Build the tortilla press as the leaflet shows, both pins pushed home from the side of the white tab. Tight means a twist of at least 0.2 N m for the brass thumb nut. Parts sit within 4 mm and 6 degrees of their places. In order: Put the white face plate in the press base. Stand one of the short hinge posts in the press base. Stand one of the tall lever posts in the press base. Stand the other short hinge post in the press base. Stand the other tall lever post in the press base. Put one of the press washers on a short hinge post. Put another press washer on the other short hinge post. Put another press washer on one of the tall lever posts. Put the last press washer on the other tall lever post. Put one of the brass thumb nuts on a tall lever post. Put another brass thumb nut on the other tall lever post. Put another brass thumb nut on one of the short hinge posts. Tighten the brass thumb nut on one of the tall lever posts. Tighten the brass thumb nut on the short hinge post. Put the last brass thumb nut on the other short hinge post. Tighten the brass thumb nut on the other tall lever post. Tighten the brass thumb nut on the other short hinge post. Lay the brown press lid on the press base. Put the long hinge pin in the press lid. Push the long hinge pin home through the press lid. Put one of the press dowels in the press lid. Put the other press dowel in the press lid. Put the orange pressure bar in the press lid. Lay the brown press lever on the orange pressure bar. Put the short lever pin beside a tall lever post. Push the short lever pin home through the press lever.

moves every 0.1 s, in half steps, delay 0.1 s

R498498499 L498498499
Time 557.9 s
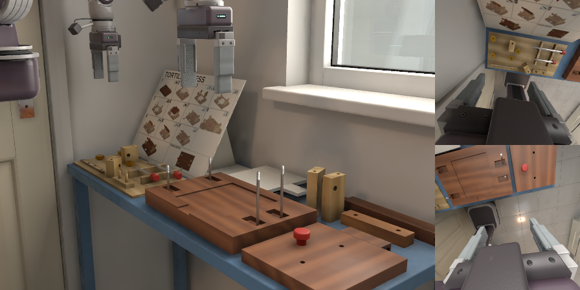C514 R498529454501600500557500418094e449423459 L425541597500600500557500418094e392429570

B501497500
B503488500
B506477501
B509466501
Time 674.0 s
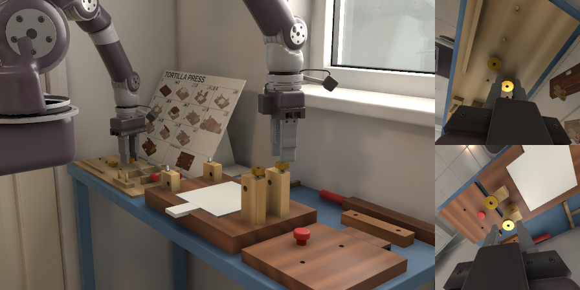C514 R535566476501600499478501598040e492461448 L442598592500600500561500579026e419487553

L562464440500478500500
L576464427500474500500
L582462421500472500500
L585460419498470499500
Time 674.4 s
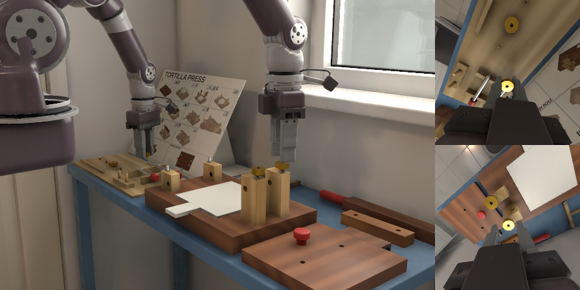C514 R535566476501600499478501598040e492461448 L458591577500600501546499589026e428480543

L585460419499468497500
L586462418499470497500
L588462418498470499500
L587462420498470499500
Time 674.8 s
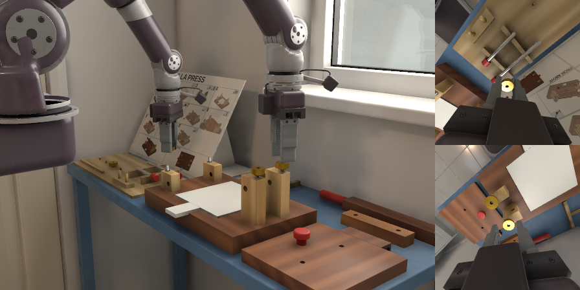C514 R535566476501600499478501598040e492461448 L477583560500600501524499597026e438475531

L585462419498470499500
L582462421499470497500
L573470430501474498500
L559480443500478500500
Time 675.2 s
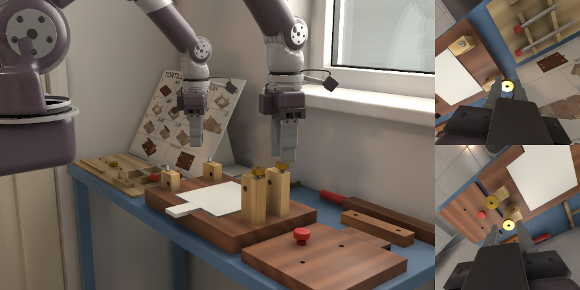C514 R535566476501600500478501598040e492461448 L495575543500600501502499600026e445474520

L536500467498486499500
L516514487
L501514496
hold
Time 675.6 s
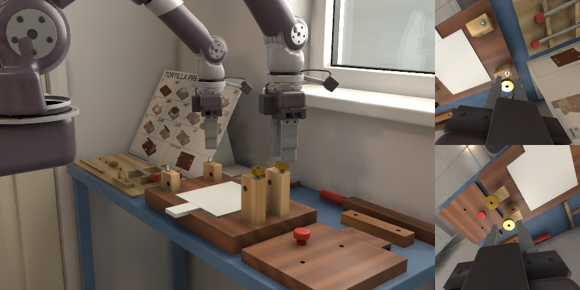C514 R535566476501600500478501598040e492461448 L500577539500600500496500600026e448478517

hold
hold
L496508499
L494516498
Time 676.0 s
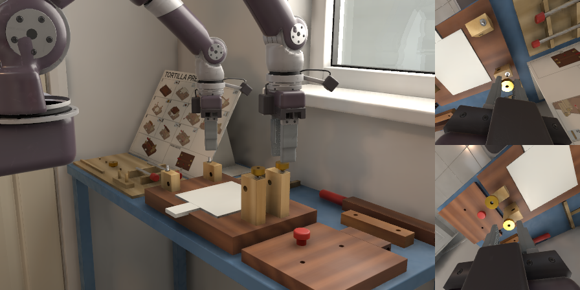C514 R535566475501600500478501598040e492461448 L500578538500600500496500600026e448478518

L492518499
L492518499501498498500
L496514499
L498508499
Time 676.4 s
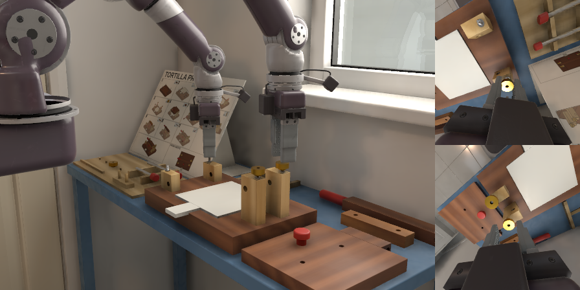C514 R535566476501600500478501598040e492461448 L499582538501600500495500600026e449480518

L498508499
L498512499
hold
hold
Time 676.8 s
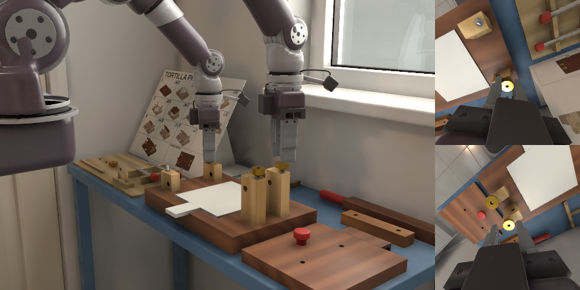C514 R535566476501600500478501598040e492461448 L499584538501600500495500600026e449482518

hold
R497508501502500501500
R497518503
R497520501
R497518501500502500500
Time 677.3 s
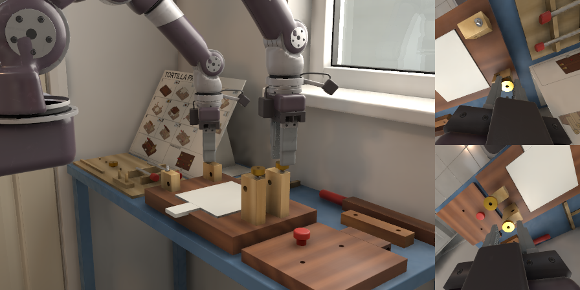C514 R535568476501600500478500598040e493463449 L499584538501600500495500600026e449482518

R497510501
R498502499
hold
R498498499502500501460
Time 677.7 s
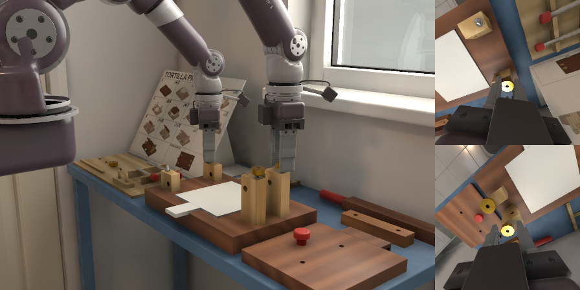C514 R535571476500600500479500598040e493464449 L499584538501600500495500600026e449482518

hold
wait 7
R497498501
hold
hold
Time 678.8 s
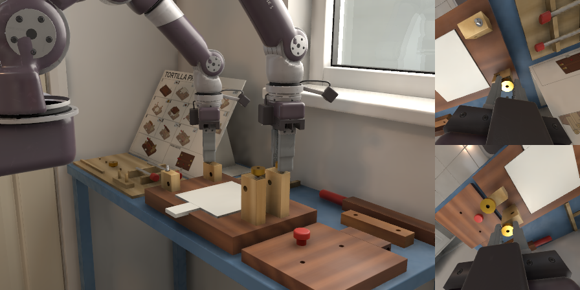C514 R535571476500600501479499598024e493464449 L499584538501600500495500600026e449482518

R497498501500530500500 L500498500500532500500
R497498501500564500500 L500498500500566500500
R497498501500590500500 L500498500500590500500
R498498499500604500500 L500498500500604500500
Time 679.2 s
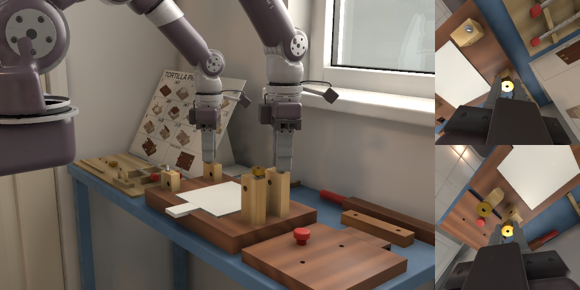C514 R535571476500600501511499599024e493464449 L499584538500600500527500596026e449482518

R498498499500612500500 L500498500500612500500
R498498499498612499500 L498498499500612500500
R498498499498610499500 L498498499500612500500
R498498499500610500500 L498498499500612500500
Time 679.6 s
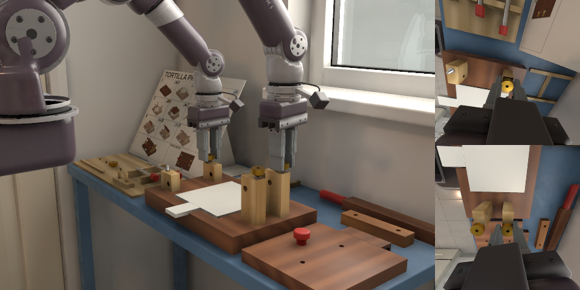C514 R535571476501600500581499558024e493464449 L499584538501600500590499544026e449481518

R498498499500612500500 L499498497500612500500
R498498499500612500500 L499498497499610502500
R498498499500612500500 L499498497499610502500
R496498499500612500500 L499498497500612500500
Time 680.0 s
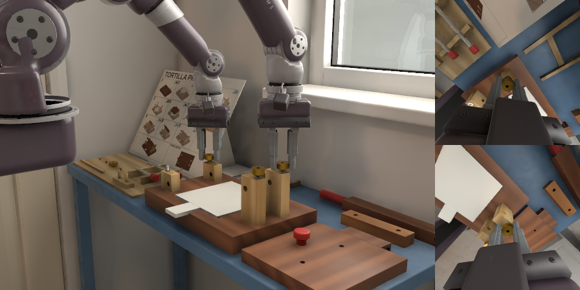C514 R535571476501600500597500477024e493465449 L499584538501600500592499461026e449482518

R496498499500612500500 L498498499500612500500
R496498499500612500500 L498498499500612500500
R496498500500612500500 L496498499500612500500
R496498500500610500500 L496498499502612501500
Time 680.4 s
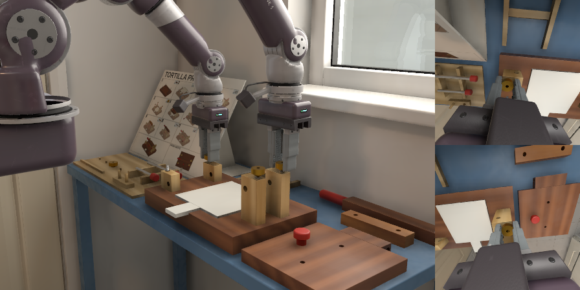C514 R535571476500600500546500411024e493465449 L499584538501600500530499405026e449482518

R496498500500610500500 L496498499502610501500
R496498500500612500500 L496498499500610500500
R496498500500614500500 L498498499500612500500
R496498500500612500500 L498498499500612500500
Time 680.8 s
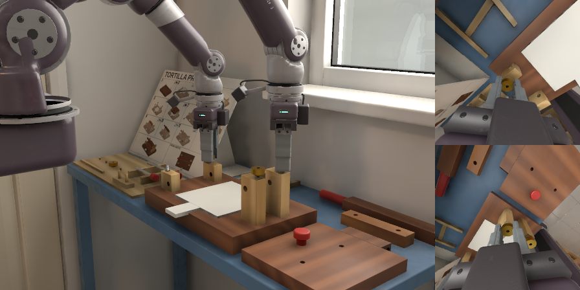C514 R535571476500600500463501407024e493465449 L499584538501600500449500414026e449482518

R496498500500612500500 L498498499500612500500
R496498500500610500500 L498498499500612500500
R497498501500612500500 L497498501500612500500
R497498503500612500500 L497498501500612500500
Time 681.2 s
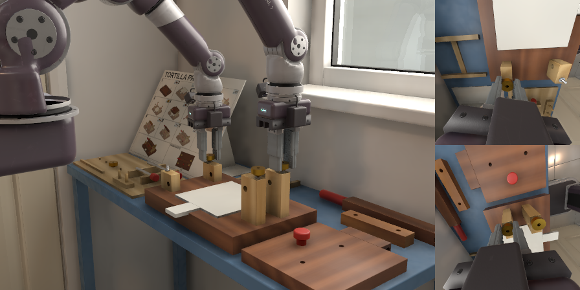C514 R535571476500600501406500466024e493465449 L499584538501600500401501483026e449482518

R497498503500612500500 L497498501500612500500
R497498501500608500500 L497498501500608500500
R497498501500596500500 L498498499500596500500
R497498501500576500510 L498498499500576500510
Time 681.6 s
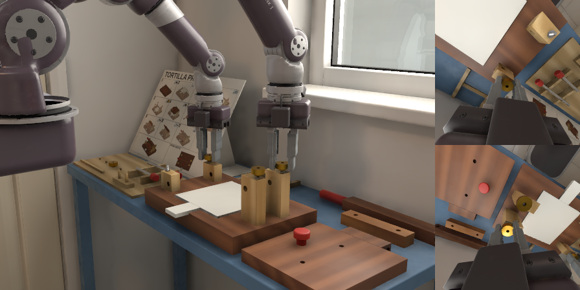C514 R535571476500600501412500547024e493465449 L499584538500600500421501561026e449482518

R497498501500542500508 L498498499500544500506
R497498501500514500500
hold
R498496499500494500500 L498498499501494498500
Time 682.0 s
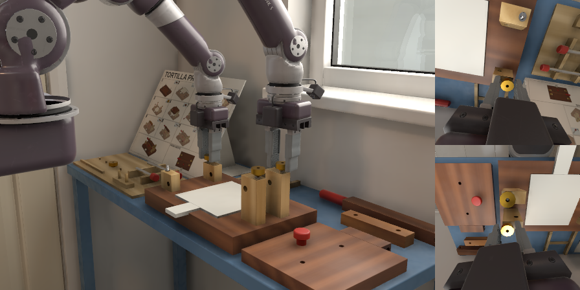C514 R535571476500600501428500570032e493465449 L499584538500600500441501581032e449482518

R498496499500468500500 L498498499501468498500
R498498499500438500500 L498498499500438500500
R498500499500412500500 L497500501500414500500
R498498499500396500500 L498500499500396500500
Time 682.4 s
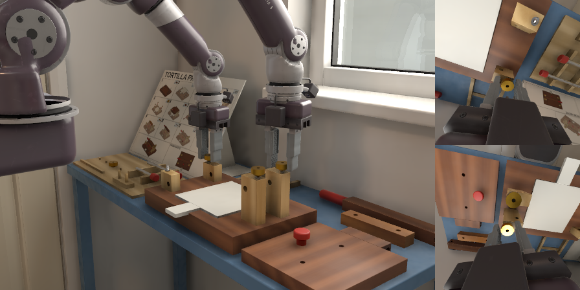C514 R535571476500600500409500542032e493465449 L499584538501600500418501557032e449482518

R498498499500390500500 L498498499500390500500
R498498499500388500500 L498496499500388500500
R498498499502390501500 L498498499500390500500
R498498499502388501500 L498498499500388500500
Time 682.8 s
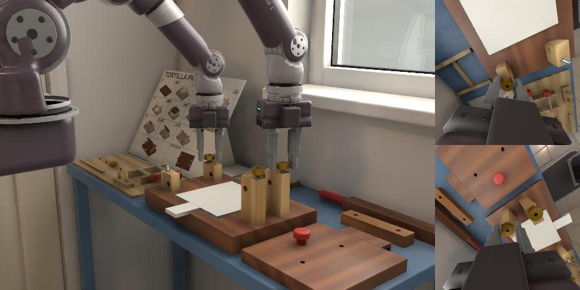C514 R535571476500600500408500460032e493465449 L499584538501600500403501477032e449482518

R498498499500388500500 L498498499500388500500
R497498501500388500500 L498498499500388500500
R497498501500388500500 L497498501500388500500
R498498499500388500500 L497498501500388500500
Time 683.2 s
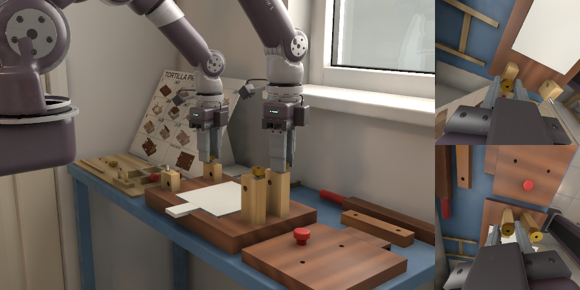C514 R535571476500600500469500405032e493465449 L499584538500600500453500412032e449482518

R498498499500388500500 L498498499500388500500
R498498499500390500500 L498498499501390498500
R498498499500388500500 L496498499501388498500
R496498499500388500500 L496498499498388499500
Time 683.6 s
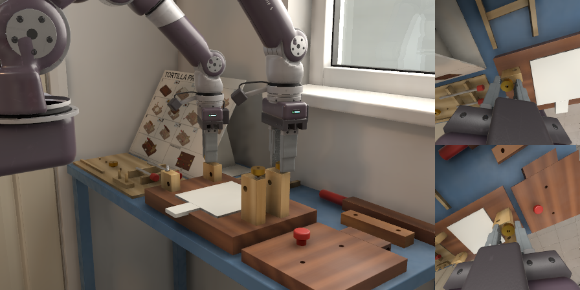C514 R535571476500600500552500415032e493465449 L499584538501600500537500407032e449482518

R496498499500390500500 L498498499498390499500
R498498499500388500500 L497498501500388500500
R498498499500390500500 L497498501500388500500
R498498499500388500500 L498498499501388498500
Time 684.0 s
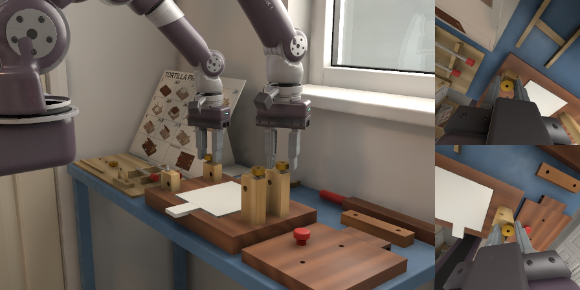C514 R535571476500600500598500483032e493465449 L499584538500600500594500466032e449482518

R498498499500388500500 L498498499501388498500
R498498499500390500500 L496498499500390500500
R498498499500388500500 L498498499500390500500
R498498499500390500500 L498498499501390498500
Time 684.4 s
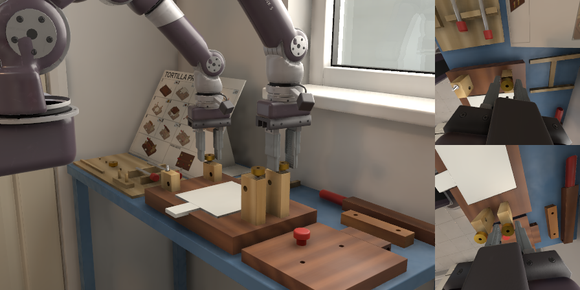C514 R535571476500600500577500563032e493465449 L499584538500600500587500549032e449482518

R498498499500388500500 L498498499501388498500
R498498499502392501500 L496498499500390500500
R496498499502406501500 L498498499500404500500
R496498499501426498468 L498498499501426498468
